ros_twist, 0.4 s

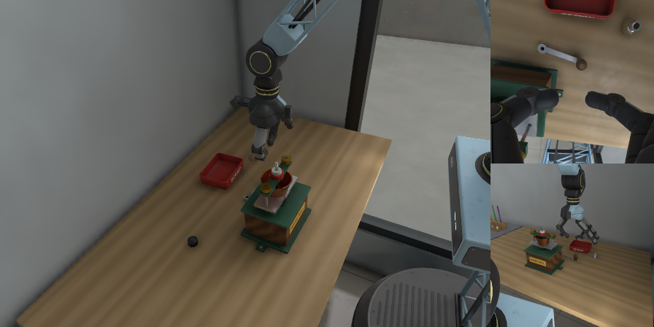R 644 -4 147, 2 1 -100, -1 -100 -1, 33, tips 0 -30 158, 30 124 157, 0 27 160, -30 124 157. Camera 366 763 767, 32 -70 -63, -93 -37 -6

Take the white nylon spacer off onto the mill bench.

twist: {linear: {x: -0.034, y: 0.063, z: 0.086}, angular: {x: -0.01, y: 0.01, z: 0.70}}
gripper: {position: 0.033}
thumb: {thumb_x: 0.000, thumb_y: 0.000, thumb_z: 0.000}
index: {index_x: 0.000, index_y: 0.000, index_z: 0.000}
middle: {middle_x: 0.000, middle_y: 0.000, middle_z: 0.000}
ring: {ring_x: 0.000, ring_y: 0.003, ring_z: -0.001}
